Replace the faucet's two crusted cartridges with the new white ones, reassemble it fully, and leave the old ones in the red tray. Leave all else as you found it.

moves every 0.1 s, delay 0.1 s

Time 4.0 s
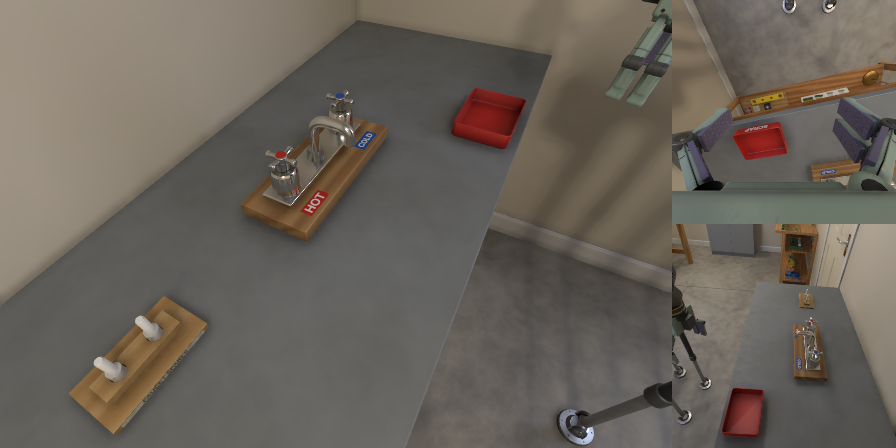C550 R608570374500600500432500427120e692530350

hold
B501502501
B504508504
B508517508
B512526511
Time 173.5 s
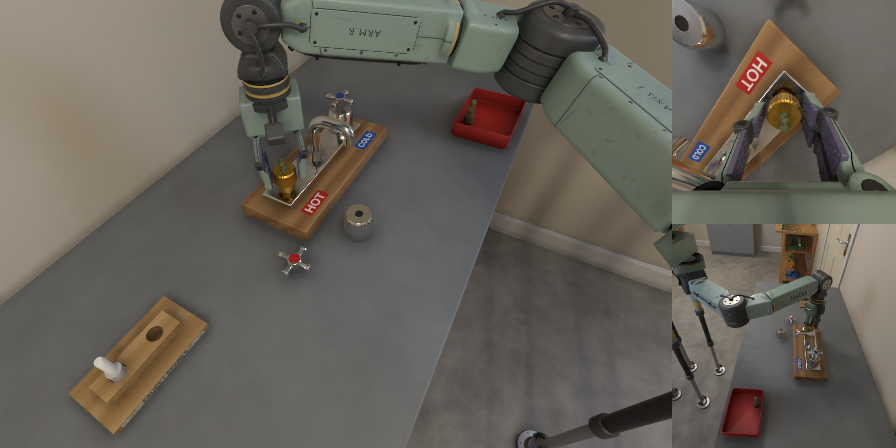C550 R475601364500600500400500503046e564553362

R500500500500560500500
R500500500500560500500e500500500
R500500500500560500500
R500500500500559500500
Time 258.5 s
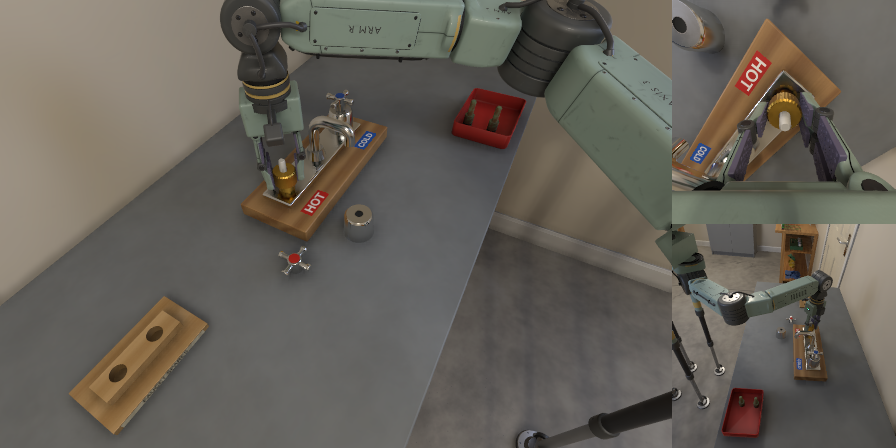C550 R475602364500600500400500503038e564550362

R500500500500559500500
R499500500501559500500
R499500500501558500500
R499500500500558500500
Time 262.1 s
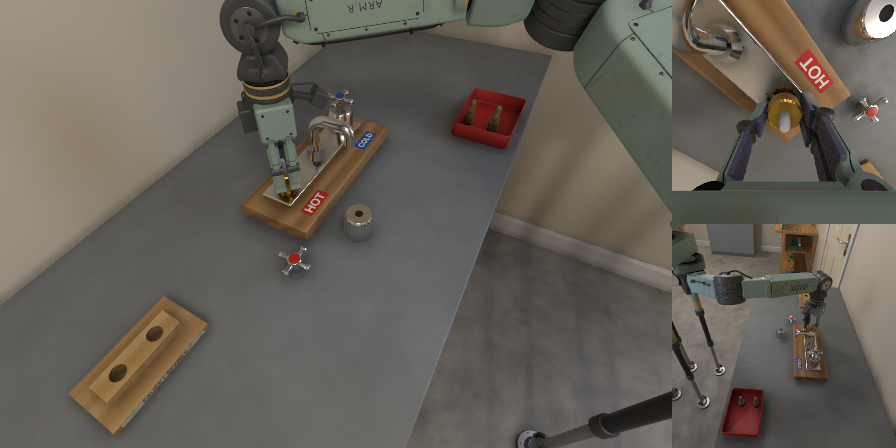C550 R474602364500600500529500404046e564534358

R500500500500500500500
hold
R500498500
R500492500
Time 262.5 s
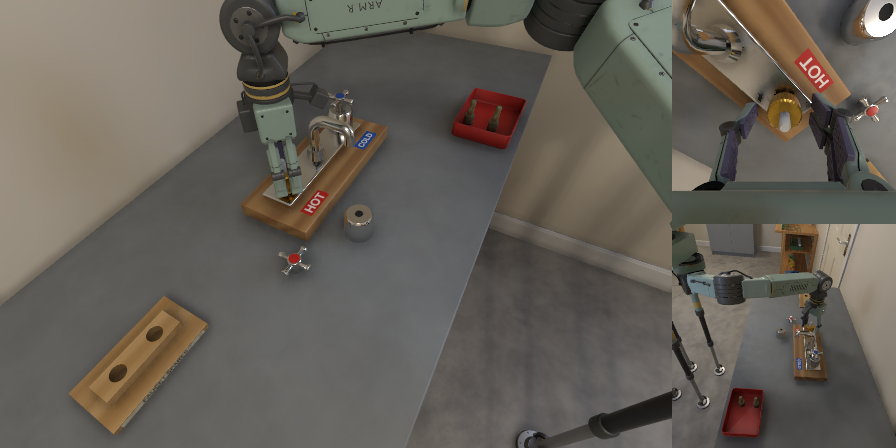C550 R474602364500600500529500404067e564534358

R500484500
R500474500
R502468499500499500500
R512474493500495500500
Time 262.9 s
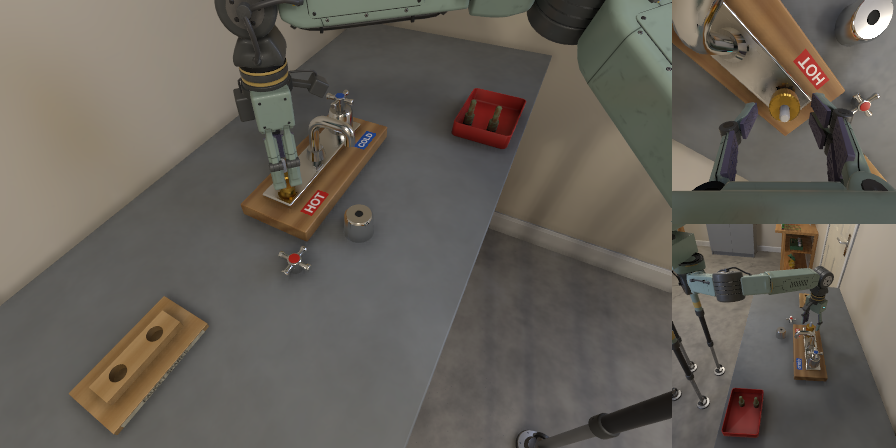C550 R474594364500600500529500404067e565530356

R524486486500490500500e524498505
R535498481500486499500e535508510
R540505478500485499500e540508509
R542511477500484500500
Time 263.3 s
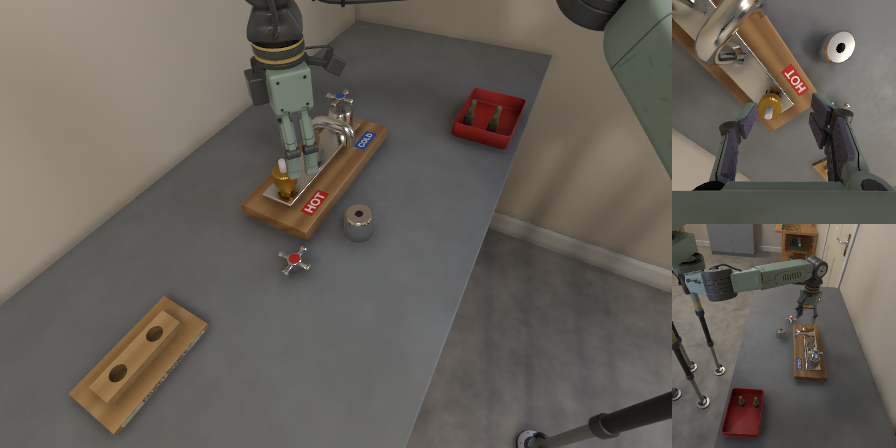C550 R485589358500600501544501410067e578530359

R541516478499485500500
R537521480499485499500
R531525483499485499500
R520523488499487499500
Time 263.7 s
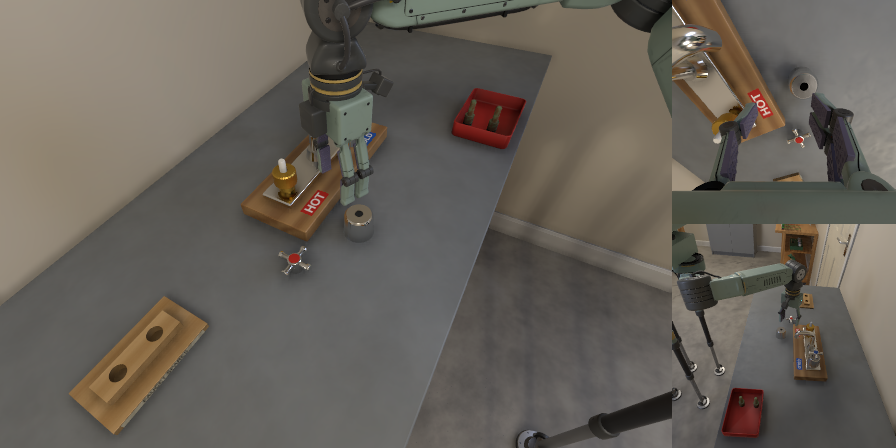C550 R502596349499600501562501422067e593533360

R511520494499490499500
R504512498500494500500
R501504499500498500500
hold
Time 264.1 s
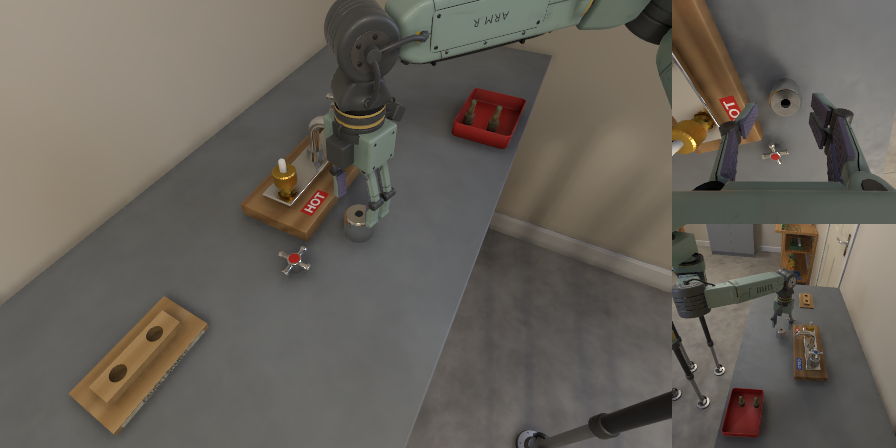C550 R506603347499600501571501430067e595535361

hold
R500508500
R501516500
R500522500
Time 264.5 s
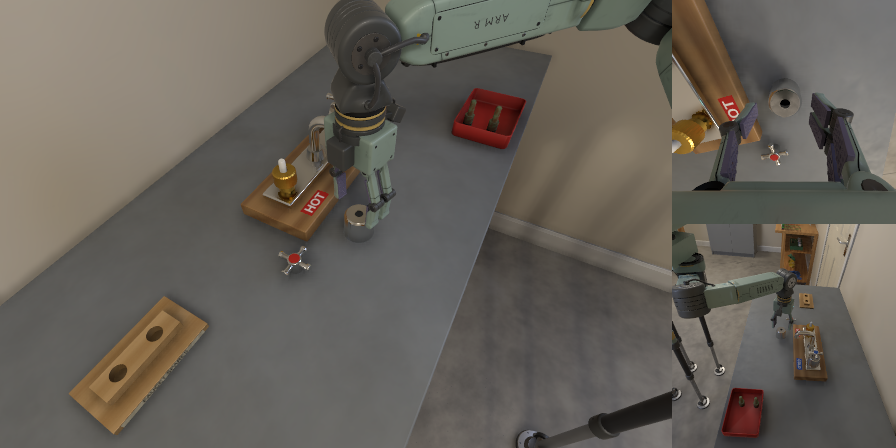C550 R506605347500600500571500430067e595537362

R500524501
R500518501
R500512500
hold
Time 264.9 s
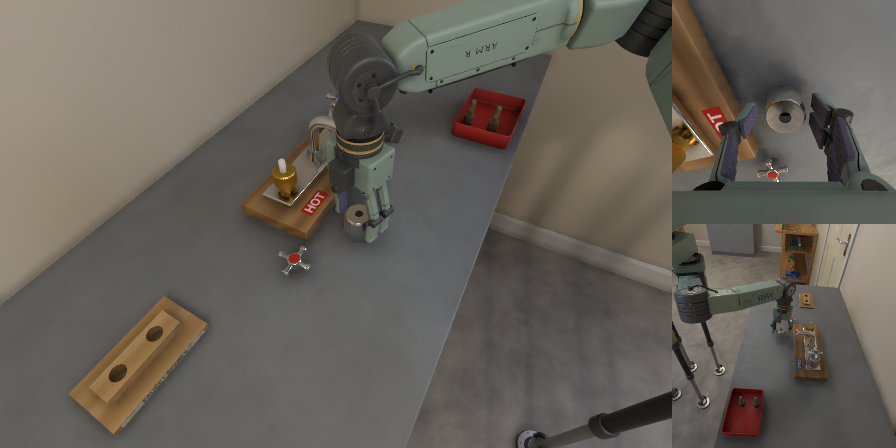C550 R506613347500600500571500430067e594540363

hold
hold
R501500500500500500478
hold
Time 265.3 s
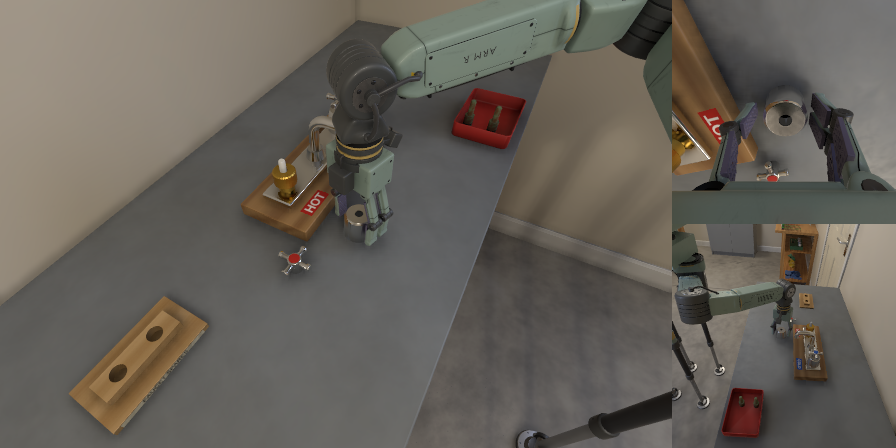C550 R506614347500600500571500430065e594540363

hold
hold
hold
hold
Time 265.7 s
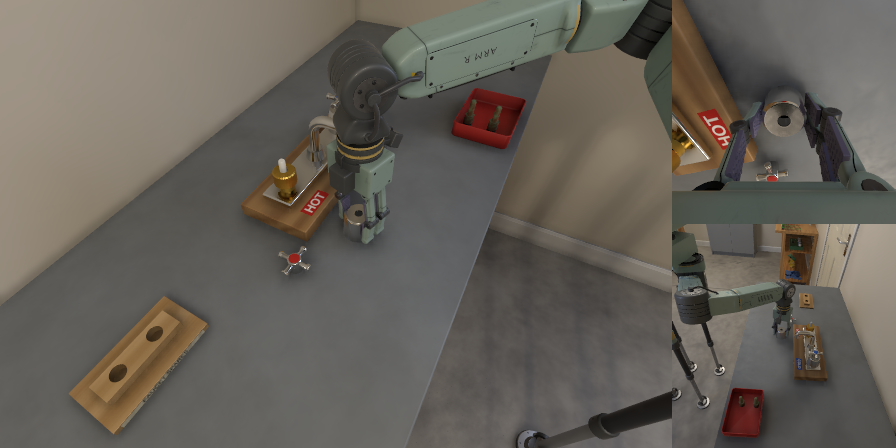C550 R506614347500600500571500430051e594540363

R500500500500500500491
hold
R500499500
R500494500e500500500
